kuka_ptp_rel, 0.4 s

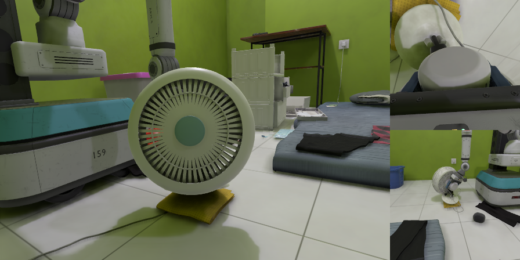R joints 85 67 112 18 -32 45, 75 -542 167, -11 -53 -84, 56 -73 39, 87. Torso joints 34. Camera -417 -866 309, 81 55 -19, 55 -83 -5

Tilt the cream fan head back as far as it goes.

PTP_REL {A1 -0.31, A2 1.42, A3 -0.98, A4 0.97, A5 -0.82, A6 -0.77}
GRIP(77.7)
